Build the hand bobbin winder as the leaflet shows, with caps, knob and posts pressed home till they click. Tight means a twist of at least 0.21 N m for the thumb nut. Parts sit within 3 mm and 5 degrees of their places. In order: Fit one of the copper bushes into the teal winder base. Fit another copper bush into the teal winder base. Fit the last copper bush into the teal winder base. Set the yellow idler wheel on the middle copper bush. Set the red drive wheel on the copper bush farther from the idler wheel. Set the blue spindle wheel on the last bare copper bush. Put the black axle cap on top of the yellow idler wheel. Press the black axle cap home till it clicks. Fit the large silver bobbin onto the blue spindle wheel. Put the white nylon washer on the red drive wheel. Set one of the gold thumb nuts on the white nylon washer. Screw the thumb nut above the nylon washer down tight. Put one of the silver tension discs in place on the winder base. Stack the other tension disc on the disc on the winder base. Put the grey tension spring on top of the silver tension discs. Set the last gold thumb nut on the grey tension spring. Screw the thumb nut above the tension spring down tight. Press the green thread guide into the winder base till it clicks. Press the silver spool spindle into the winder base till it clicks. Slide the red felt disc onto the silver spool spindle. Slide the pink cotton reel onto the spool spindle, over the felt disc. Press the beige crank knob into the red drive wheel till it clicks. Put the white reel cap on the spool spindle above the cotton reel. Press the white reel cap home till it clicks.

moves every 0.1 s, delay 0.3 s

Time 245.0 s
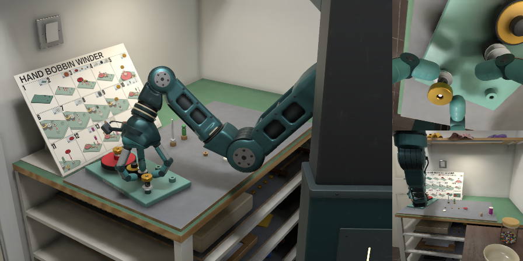C524 R464653519501600500575499566043t500471637i525515637m473516637e528634516

R521501496
R531500507
R533500509i496498499
R516500514i494497499
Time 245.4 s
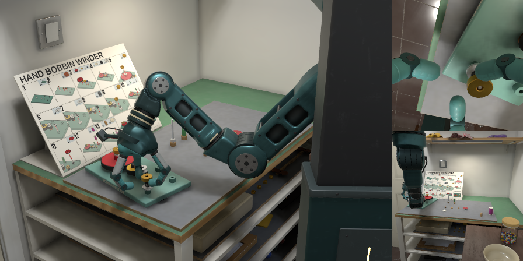C524 R465652510500600500575500566045t500471637i529517637m475515636e530636512

R494500521i498499500
R480501519
R474501518
R477502506t500505498
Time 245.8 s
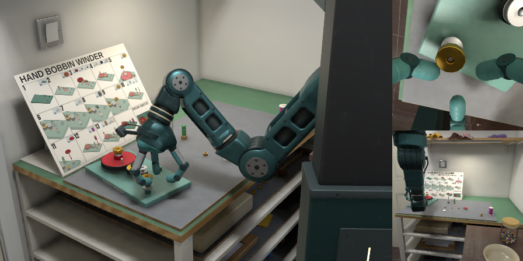C524 R473652515500600499574500567043t500469637i525514636m475515636e533638514

R483499492
R493498479t500501500
R499499474
R508501480m505497498
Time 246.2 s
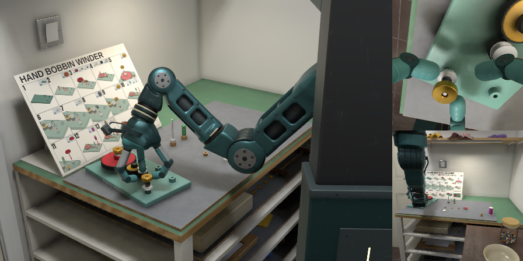C524 R464653518501600500575499566044t500471636i525514636m472516637e528634516

R517501490m502499499
R522500503
R524500511m499500500
R514499516i494497498
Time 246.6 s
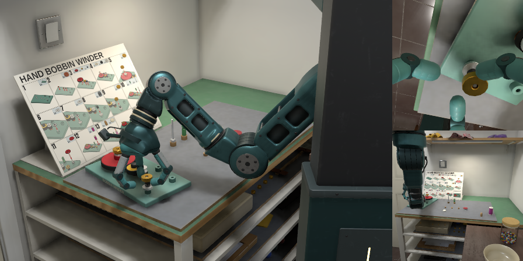C524 R466652510500600500575500566044t500471637i529517638m475514636e530636512

R499500520i498499499
R486501518
R478502517
R478501506t500505498
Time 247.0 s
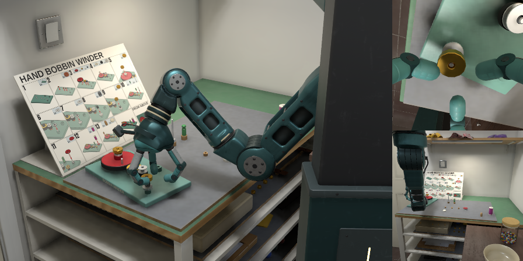C524 R472652515500600499575500567042t500469637i525515637m475515636e533638514

R483499492
R492499479t500500499
R499499473t500499500
R508500480m505497498
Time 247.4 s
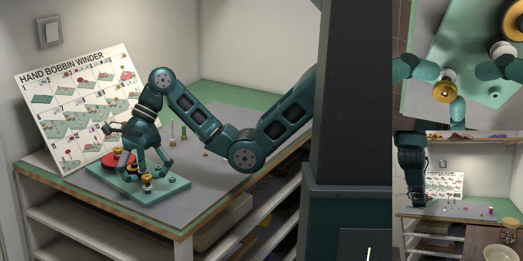C524 R464653519501600500575499566043t500471636i525514636m472516637e528634516

R516501491m502499499
R513502506m501500500
R508502515
R502500512i496497498
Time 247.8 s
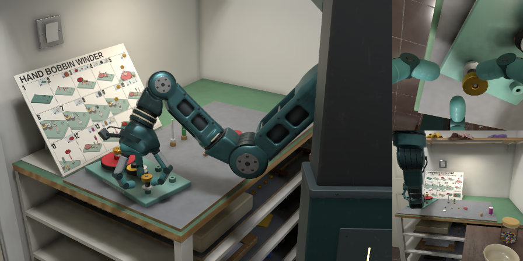C524 R465652510500600500575500566045t500471636i529517638m475515636e530636512

Ri499499499
Ri500500501
Ri500500501
Rt500503500i498499500m502499500
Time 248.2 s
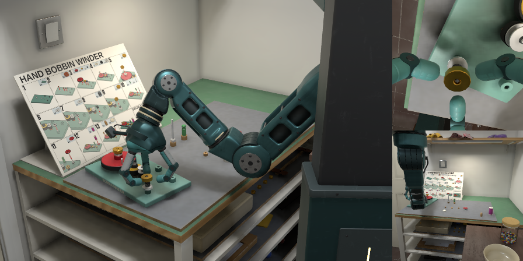C524 R467653515500600500575500566042t500471636i525514636m475515636e530636514

Rt500509500i493496500m507496500
Rt500512500i489494500m510494500
Rt500511500i490494500m510494500
Rt500499499i498499498m502499499
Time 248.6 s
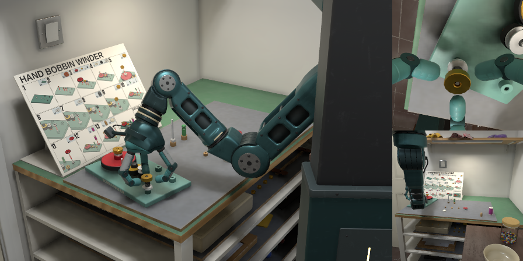C524 R467653515500600500575500566037t500474636i523513636m476514636e530636514

Rt500504495i490494491m508495493
Rt500511489i482489482m516491484
Rt500516488i479488480m519489482
Rt500514490i480488483m518490485
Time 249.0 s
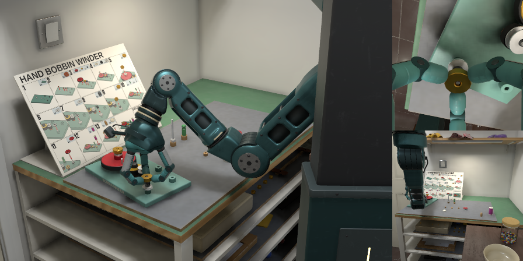C524 R467653515500600500575500566025t500479637i518511637m483510636e530636514

Rt500510494i484491489m514492490
R500498500500502501500t500508495i487492491m511494492
R500498500500512501500
R500498500501522500500i487492491
R500498499501527500500t500511493i485491489m513492490
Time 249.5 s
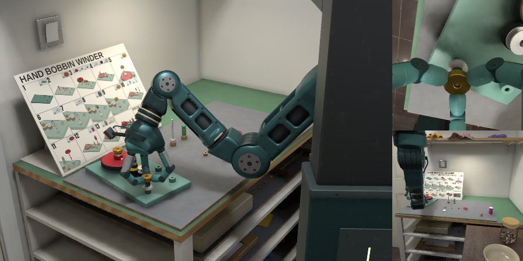C524 R467653515501600500575500566021t500480634i517510634m484509634e531636514

R499498499500528500500t500512492i483489487m515491488
R499498500500528500500t500514490i481488484m517490485
R499498500500527501500t500514491i481488484m517489485
R499498500500517501500i481488484
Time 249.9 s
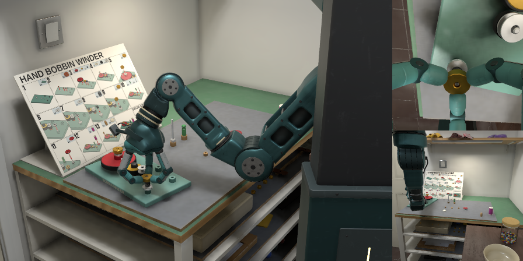C524 R467653515500600500592500538022t500480634i517510634m485509634e533638511

Ri481488484
hold
Ri481488485
Rt500510493i485490489m513492489
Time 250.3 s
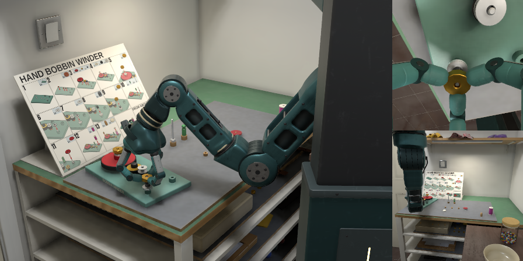C524 R467653515500600500600500509021t500480634i517510634m485509634e534639509

Rt500504498i494496497m505497497
Rt500499500i499500500m500500501
R500498500500501500500t500499500i501500500m499500500
Rt500498499i501501499m499501499
Rt500498499i501501499m499501499
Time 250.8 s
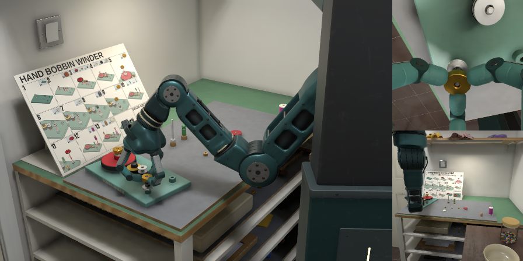C524 R467653515500600500600500509023t500479635i517510635m484509635e534639509

Rt500494500i504503499m495503499
Rt500494501i506503500m493504500
Rt500496502i505503501m494504501
Rm496502502
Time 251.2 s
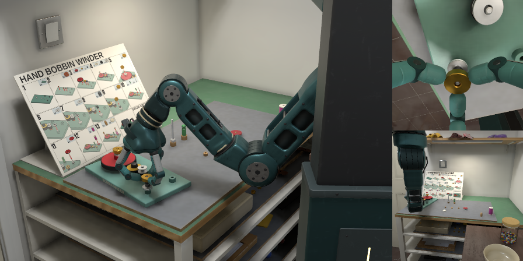C524 R467653515499600500600501508027t500477634i519511635m482510635e534639508

Ri501501501
hold
hold
R500500500500489500500
R499500500500477500500
